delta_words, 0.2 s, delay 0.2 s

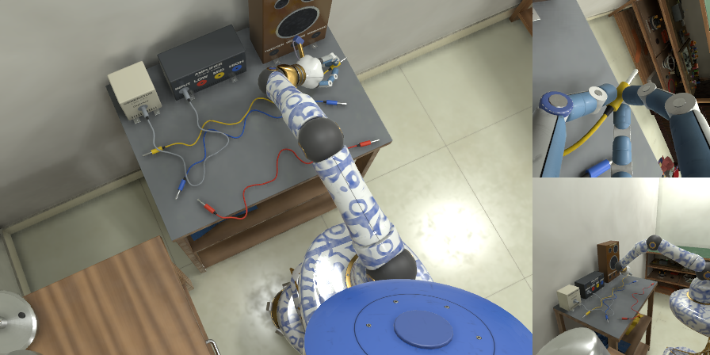R 197 1504 783, 70 54 47, 71 -43 -56, 10, tips 0 -14 146, 9 5 144, -13 8 146. Base. Camera 1570, 0 96 29, 100 0 0

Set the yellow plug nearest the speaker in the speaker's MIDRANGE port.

R left 2 up 5 away 13 ccw 17 close 10t500503499i500500500m503496498 B500500500
